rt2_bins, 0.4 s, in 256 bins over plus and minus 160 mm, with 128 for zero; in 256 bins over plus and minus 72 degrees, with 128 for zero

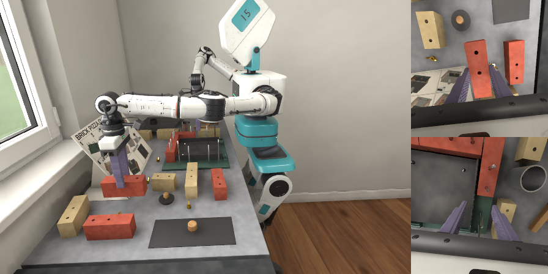R 340 -80 109, 0 0 -100, -1 -100 0, 59. L 590 467 123, 0 1 -100, 1 100 1, 44. Base. Camera 321 1106 521, -1 -93 -37, -100 3 -3

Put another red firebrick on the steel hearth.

0 128 128 128 128 128 128 138 94 86 164 128 128 128 188 128 128 128
